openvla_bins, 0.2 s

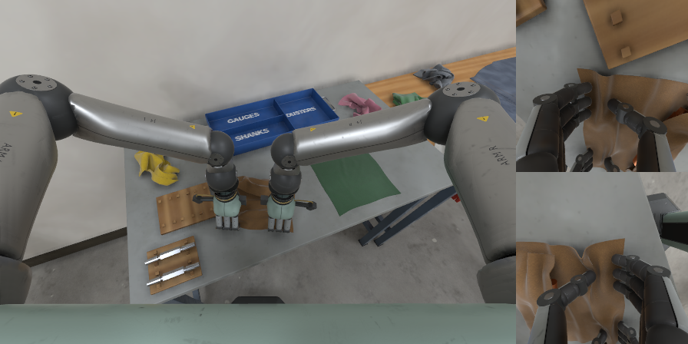R 66 150 705, 1 59 81, -9 81 -59, 24, tips 0 -18 141, 23 23 145, 0 23 145, -23 24 145. L -85 145 708, 0 60 80, 9 -80 59, 23, tips 0 17 141, 23 -23 145, 0 -23 145, -23 -23 145. Base. Head 0 54. Camera 677, 0 -58 -81

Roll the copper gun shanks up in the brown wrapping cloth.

128 128 128 128 128 128 44 128 125 130 128 128 129 128 128 129 128 128 129 128 129 128 128 128 128 83 128 140 132 128 121 130 128 121 130 128 121 130 128 128 128 128 128
